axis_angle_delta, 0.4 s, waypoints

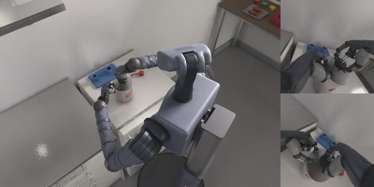R 519 -139 177, 0 2 -100, 99 -13 0, 40, tips 15 19 124, 24 74 125, 6 74 125, -10 41 57, -21 41 52. L 529 -91 150, -19 -88 -44, -98 22 -2, 12, tips 20 -26 124, 18 -61 123, 6 -44 72, -10 -41 64, -21 -39 58. Base. Camera -149 509 1220, 39 -48 -79, -80 -60 -3

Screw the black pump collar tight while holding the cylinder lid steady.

right position: 0.1 -0.1 -0.2; rotation: -0.07 -0.01 1.00 9.1; gripper: 4.8; thumb: 0.0 -0.4 0.0; index: 0.0 0.5 -0.1; middle: 0.0 0.5 0.0; ring: 0.0 0.0 0.1; little: 0.1 0.0 0.0
left position: 0.1 0.0 -1.2; rotation: 0.90 0.44 0.00 1.4; gripper: 2.0; thumb: -0.5 0.2 0.0; index: -0.3 -1.0 0.2; middle: 0.0 0.0 0.0; ring: 0.0 0.0 -0.1; little: 0.1 0.0 -0.1
base: 0.0 0.0 0.0
